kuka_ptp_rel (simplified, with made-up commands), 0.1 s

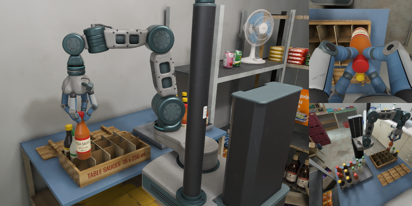R joints -2 -63 2 98 0 80 19, 366 307 266, 0 0 -100, 70 72 0, 19, tips 0 -19 155, 19 0 155, 0 19 155, -19 0 155. Torso joints 589. Base. Camera -470 641 613, 73 -60 -32, -63 -78 1

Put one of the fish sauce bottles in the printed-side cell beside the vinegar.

PTP_REL {A1 0.21, A2 -1.02, A3 -0.19, A4 1.42, A5 2.33, A6 -1.70, A7 -1.47}
GRIP(3.6)
